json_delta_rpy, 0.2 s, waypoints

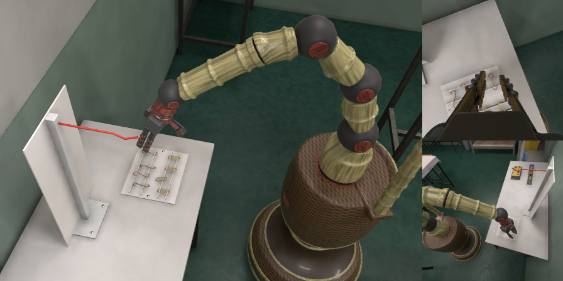R 705 -150 73, 28 -20 -94, -64 -77 -3, 35. Base. Camera 737 744 1138, -18 -62 -76, -98 20 6

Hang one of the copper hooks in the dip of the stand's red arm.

{"arm": {"position": {"x": 2.1, "y": 0.4, "z": -17.7}, "rotation": {"roll": -0.6, "pitch": -2.1, "yaw": -2.9}, "grip": 0.07}}
